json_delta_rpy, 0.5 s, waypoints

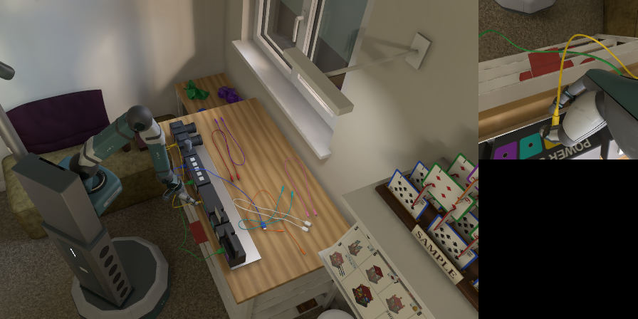R 298 -366 826, 10 -86 -50, 35 51 -79, 14, tips 16 21 124, 21 57 125, 6 43 63. Base. Camera -577 -974 2351, 61 27 -75, 44 -90 4

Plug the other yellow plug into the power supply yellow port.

{"arm": {"position": {"x": 4.5, "y": 8.9, "z": 2.0}, "rotation": {"roll": 0.1, "pitch": -0.1, "yaw": 0.2}, "grip": 0.13, "thumb": {"thumb_x": 0.2, "thumb_y": 0.0, "thumb_z": 0.0}, "index": {"index_x": 0.0, "index_y": -0.2, "index_z": 0.0}, "middle": {"middle_x": 0.0, "middle_y": 0.0, "middle_z": -0.1}}, "base": {"forward": 0.1, "left": 0.0, "turn_left": 0.0}}
